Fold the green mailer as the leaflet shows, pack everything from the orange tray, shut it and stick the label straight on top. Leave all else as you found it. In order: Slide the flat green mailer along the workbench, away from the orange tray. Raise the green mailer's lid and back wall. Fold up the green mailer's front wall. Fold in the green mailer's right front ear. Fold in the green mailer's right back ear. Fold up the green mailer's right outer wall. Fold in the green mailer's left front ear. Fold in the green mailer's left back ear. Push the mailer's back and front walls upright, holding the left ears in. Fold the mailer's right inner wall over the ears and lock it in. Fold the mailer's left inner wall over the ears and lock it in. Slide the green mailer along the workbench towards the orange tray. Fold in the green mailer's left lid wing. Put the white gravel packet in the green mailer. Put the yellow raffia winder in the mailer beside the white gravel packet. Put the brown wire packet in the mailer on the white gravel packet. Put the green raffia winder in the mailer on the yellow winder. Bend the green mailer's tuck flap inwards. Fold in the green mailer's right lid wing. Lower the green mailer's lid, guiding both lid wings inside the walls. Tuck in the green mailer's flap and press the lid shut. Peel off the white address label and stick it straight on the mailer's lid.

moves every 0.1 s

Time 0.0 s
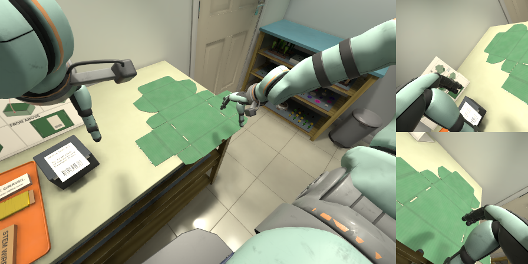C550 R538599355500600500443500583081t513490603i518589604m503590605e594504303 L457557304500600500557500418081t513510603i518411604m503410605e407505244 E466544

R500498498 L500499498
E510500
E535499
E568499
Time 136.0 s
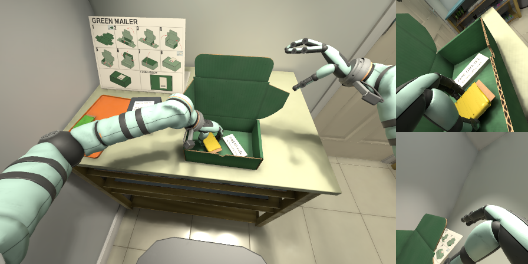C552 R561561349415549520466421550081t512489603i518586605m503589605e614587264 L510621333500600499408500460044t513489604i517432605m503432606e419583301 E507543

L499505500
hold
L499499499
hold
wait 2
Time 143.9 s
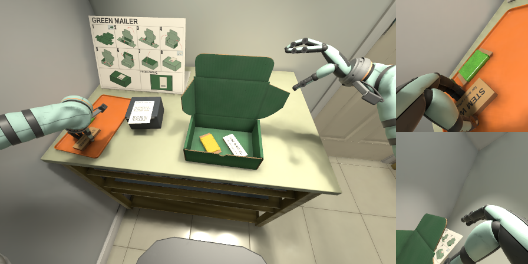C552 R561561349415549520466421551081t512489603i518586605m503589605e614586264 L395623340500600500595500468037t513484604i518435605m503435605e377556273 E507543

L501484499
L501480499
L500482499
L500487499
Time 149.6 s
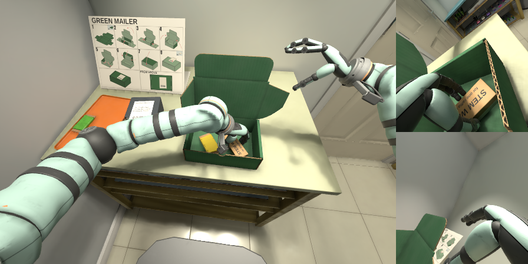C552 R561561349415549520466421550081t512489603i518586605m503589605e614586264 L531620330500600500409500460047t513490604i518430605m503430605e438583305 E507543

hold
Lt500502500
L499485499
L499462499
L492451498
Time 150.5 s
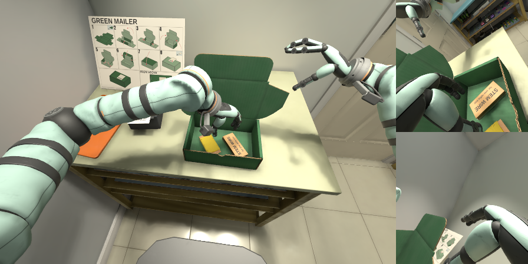C552 R561561349415549520466421550081t512489603i518586605m503589605e613587264 L517598328500600501410501456057t513495605i518426605m503426605e424570308 E507543

L444497493499479500500
L444499493499474501500e454494481
L444500494499473501500
L444499498500473500500
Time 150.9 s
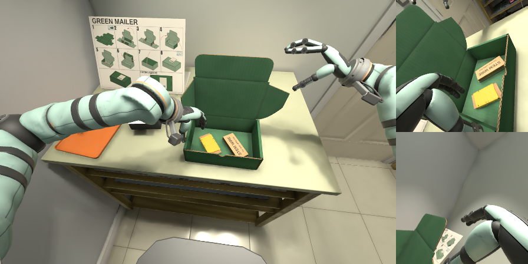C552 R561561349415549520466421550081t512489603i518586605m503589605e614587264 L493598326501600500432501427060t513497604i518424605m503424605e403567299 E507543

L443500502500473501500
L444500507499473501500
L445500513499473500500
L446500516500473501500
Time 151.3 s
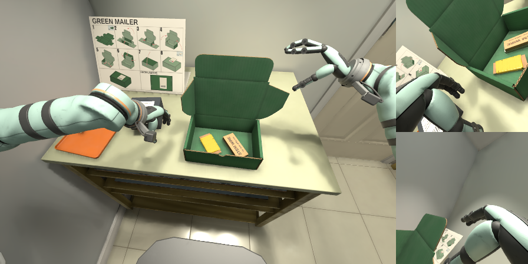C552 R561561349415549520466421550081t512489603i518586605m503589605e614587264 L468598329501600500467500406060t513497604i518424605m503424605e388560288 E507543

L447500517500473501500
L447500518500473501500
L447500518500473501500
L447500518500473501500
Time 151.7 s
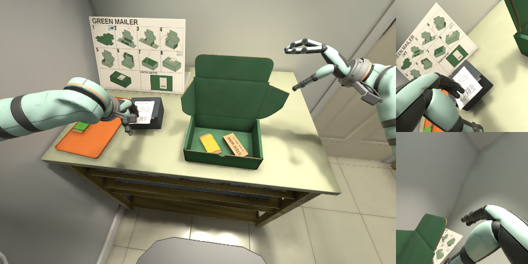C552 R561561349415549520466421550081t512489603i518586605m503589605e614587264 L445598337501600500507500400060t513497604i518424605m503424605e380553278 E507543

L447500518500473501500
L447500518500473500500
L447500518500473500500
L446500518500473501500
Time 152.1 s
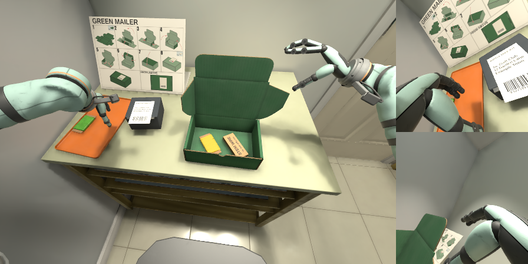C552 R561561349415549520466421551081t512489603i518586605m503589605e614587264 L422599345501600499547499412060t513497604i518424605m503424605e377548273 E507543

L447500518501473501500
L448501518501473501500
L448503518500473501500
L451512517500473501500
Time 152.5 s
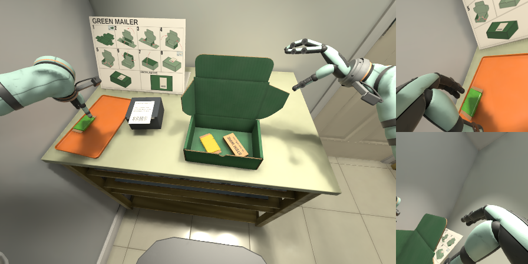C552 R561561349415549520466421551081t512489603i518586605m503589605e614587264 L398600353501600500578499438060t513497604i518424605m503424605e377548274 E507543

L458526516500473501500
L469532512500476501500
L481529508501482501500
L490519504501489501500
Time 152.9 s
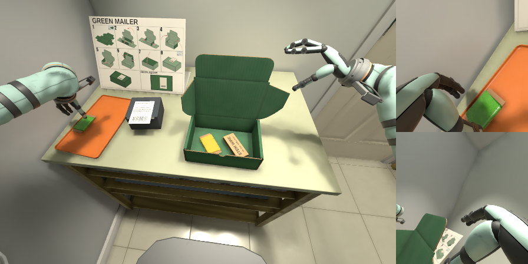C552 R561561349415549520466421551081t512489603i518586605m503589605e614587264 L385610359501600499594499466060t513497604i518424605m503424605e382557281 E507543

L496507500500495501500
L500500499500499501500
hold
hold
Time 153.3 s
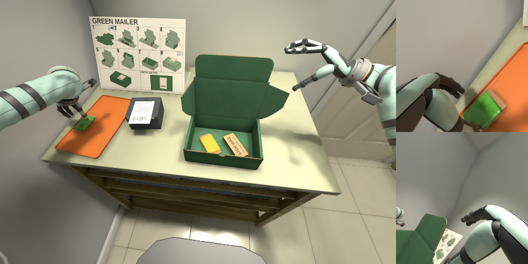C552 R561561349415549520466421550081t512489603i518586605m503589605e614587264 L383614360500600500596500473060t513497604i518424605m503424605e383558282 E507543

L500499499
hold
L501499499
hold
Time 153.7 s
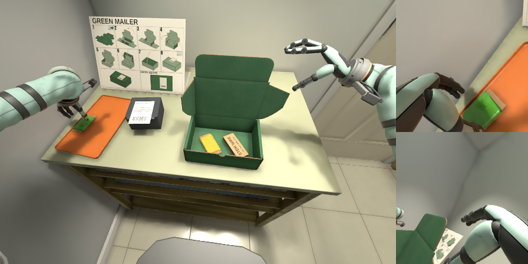C552 R561561349415549520466421551081t512489603i518586605m503589605e614587264 L383614360500600500596500473060t513497604i518424605m503424605e383558282 E507543

hold
hold
L508509496500501500500t500502500i500498500m500498500
L514519494501503500500
L510517496i500499500
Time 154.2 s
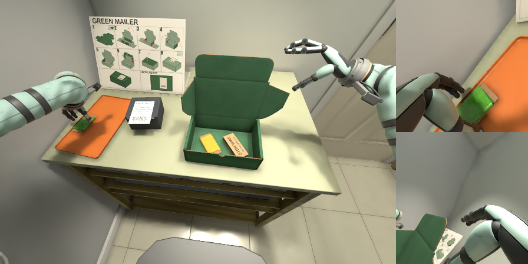C552 R561561349415549520466421551081t512489603i518586605m503589605e614587264 L386619359500600500596500471063t513498604i518423605m503423605e383560282 E507543

L503510498
L501504499
L501503498
L503503498
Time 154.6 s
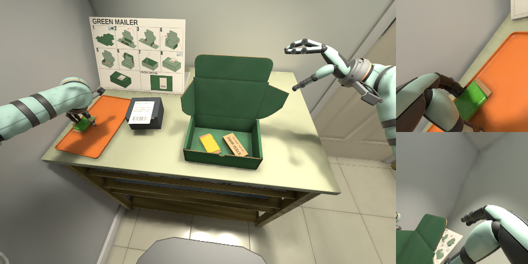C552 R561561349415549520466421550081t512489603i518586605m503589605e614587264 L387621359499600501595501470064t513499604i518423605m503421604e383562283 E507543

L506503497m500501501
L509503496m500503501
L509502496
L509502497m500505502
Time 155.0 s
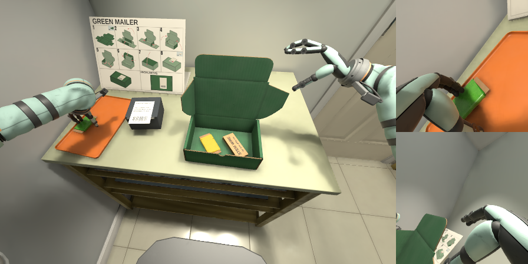C552 R561561349415549520466421550081t512489603i518586605m503589605e614587264 L390621358499600501595502470065t513499604i518422605m503420604e383562283 E507543

L508502497m500505502
L505499497
L500495499m500505501
L492491502
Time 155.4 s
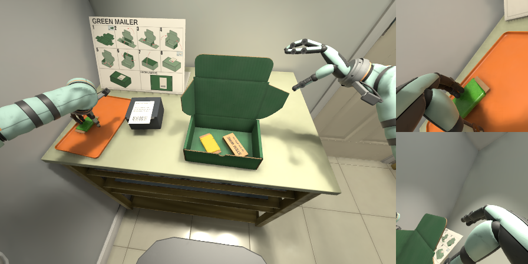C552 R561561349415549520466421551081t512489603i518586605m503589605e614587264 L392621357499600501595501470063t513499604i518423605m503424606e383562283 E507543

L486488503m500500499
L490491501m500498499
L497495499m500497499
Lm500498500
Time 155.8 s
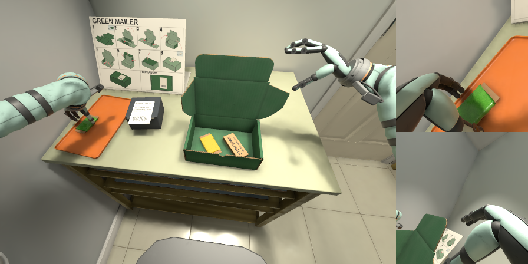C552 R561561349415549520466421550081t512489603i518586605m503589605e614587264 L388618358500600501595500470063t513499604i518423605m503424605e383560282 E507543

hold
L500500500t500499500i500501500
L497504501t500495500i500504500m500502500
L494509502499501500500t500498500i500501500
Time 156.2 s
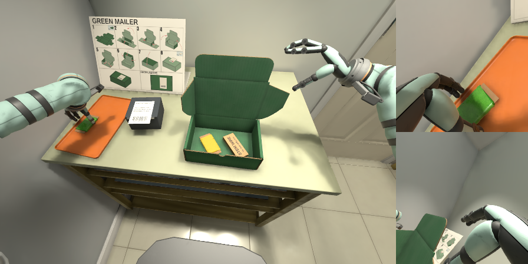C552 R561561349415549520466421551081t512489603i518586605m503589605e614587264 L388618358500600501595500470063t513499604i518423605m503423605e383561282 E507543

L496511502m500501500
L499510500t500501500i500499500
L500506499
L500502499
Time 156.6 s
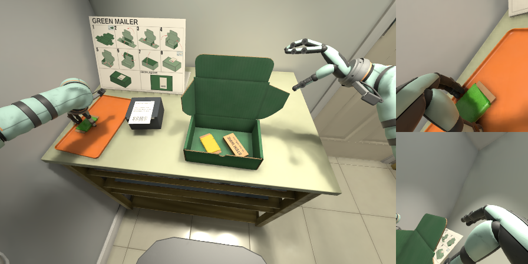C552 R561561349415549520466421551081t512489603i518586605m503589605e614587264 L386624359500600499595500469060t513497604i518424605m503424605e384563282 E507543

L500500498
hold
L500499499
Lt500497500i500503500m500503500
Lt500495500i500505500m500505500
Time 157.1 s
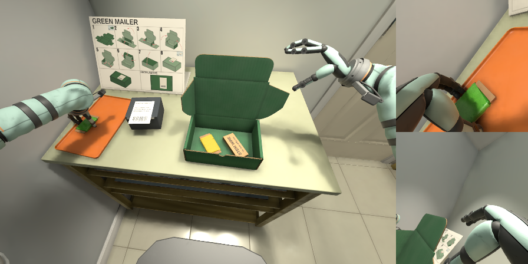C552 R561561349415549520466421550081t512489603i518586605m503589605e614587264 L386624359500600500595500469059t513497604i518425605m503425605e384563282 E507543

Li500506500
Lt500495500i500505500m500505500
Lt500496500i500505500m500505500
Lt500496500i500504500m500505500
